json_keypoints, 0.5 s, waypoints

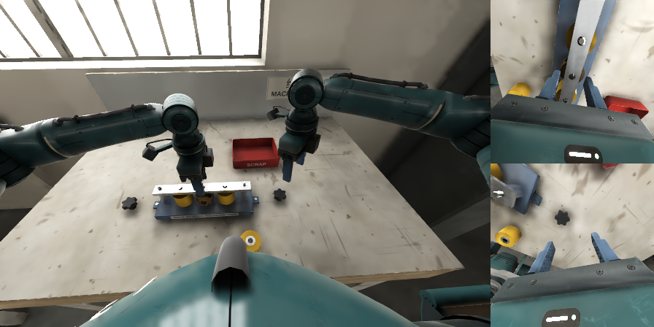R 414 -158 137, -7 -8 -99, 75 -67 1, 70. L 405 100 102, -1 0 -100, 100 0 -1, 46. Base. Head -3 45. Camera 111 -5 463, 71 -4 -70, -6 -100 0
{"right": {"points": [422.2, -148.4, 255.9, 380.7, -128.3, 136.3, 447.8, -188.2, 136.8]}, "left": {"points": [405.7, 100.5, 222.4, 437.9, 100.5, 102.2, 371.9, 100.5, 102.6]}, "base": [0.0, 0.0, 0.000], "head": [-0.060, 0.779]}

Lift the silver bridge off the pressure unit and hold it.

{"right": {"points": [421.8, -148.3, 255.6, 380.3, -128.2, 136.1, 447.4, -188.1, 136.5]}, "left": {"points": [404.8, 100.1, 205.8, 437.0, 100.1, 85.6, 371.6, 99.7, 85.9]}, "base": [-0.1, 0.1, 0.000], "head": [-0.070, 0.777]}
